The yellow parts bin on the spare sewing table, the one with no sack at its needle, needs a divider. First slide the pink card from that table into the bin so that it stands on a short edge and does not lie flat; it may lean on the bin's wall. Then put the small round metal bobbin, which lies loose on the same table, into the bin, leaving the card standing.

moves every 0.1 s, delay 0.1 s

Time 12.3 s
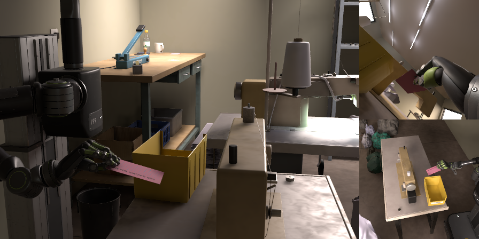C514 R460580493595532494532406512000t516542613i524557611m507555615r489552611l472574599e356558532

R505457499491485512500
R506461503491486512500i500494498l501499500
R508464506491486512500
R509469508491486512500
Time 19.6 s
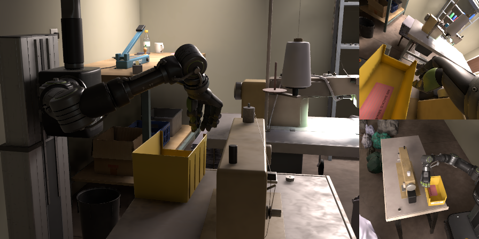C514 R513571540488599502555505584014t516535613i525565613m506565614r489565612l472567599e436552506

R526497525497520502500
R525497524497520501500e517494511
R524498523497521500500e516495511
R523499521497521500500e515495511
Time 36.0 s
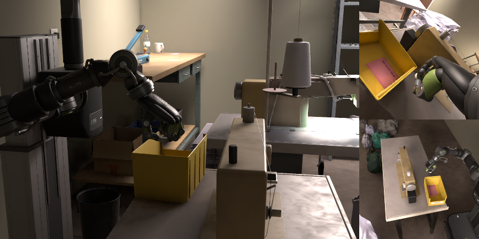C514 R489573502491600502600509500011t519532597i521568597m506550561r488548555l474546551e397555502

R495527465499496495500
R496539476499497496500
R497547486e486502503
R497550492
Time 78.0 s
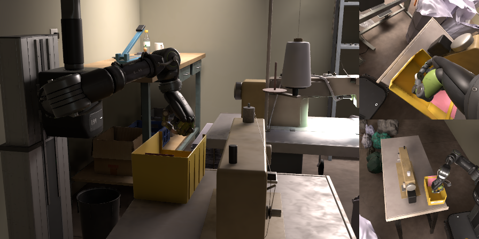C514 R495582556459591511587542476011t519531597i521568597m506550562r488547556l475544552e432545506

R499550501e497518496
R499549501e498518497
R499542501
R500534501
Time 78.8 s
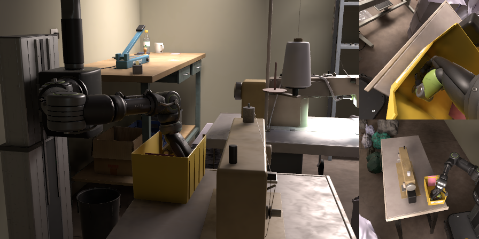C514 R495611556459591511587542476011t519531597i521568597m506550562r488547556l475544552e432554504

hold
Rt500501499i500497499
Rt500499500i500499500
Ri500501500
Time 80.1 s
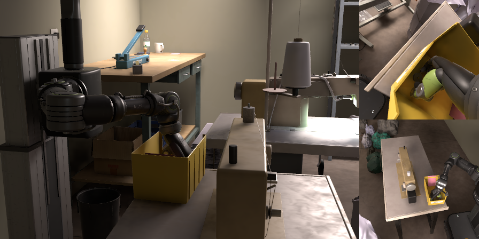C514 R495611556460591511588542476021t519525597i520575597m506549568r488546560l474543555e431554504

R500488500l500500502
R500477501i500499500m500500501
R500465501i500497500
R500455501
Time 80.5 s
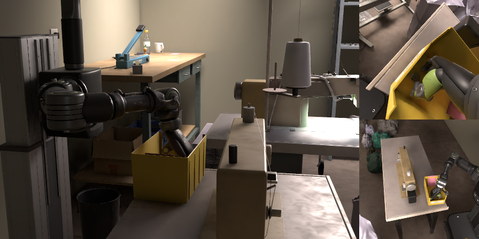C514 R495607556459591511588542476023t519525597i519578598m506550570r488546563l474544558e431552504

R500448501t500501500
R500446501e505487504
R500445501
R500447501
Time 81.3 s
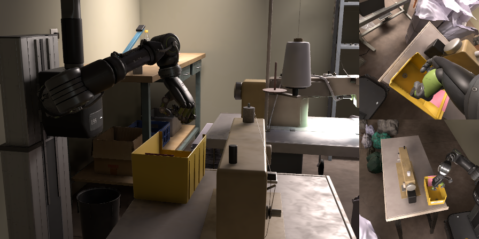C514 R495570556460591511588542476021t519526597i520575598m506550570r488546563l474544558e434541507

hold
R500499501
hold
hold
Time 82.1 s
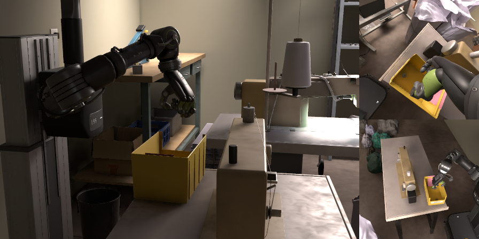C514 R495567556459591511587542476021t519526597i520575598m506550570r488546563l474544558e434539508

hold
hold
hold
hold
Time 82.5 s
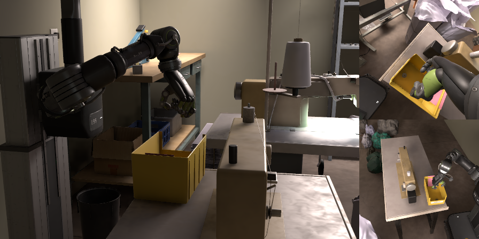C514 R495567556459591511587542476021t519526597i520575598m506550570r488546563l474544558e434539508

done
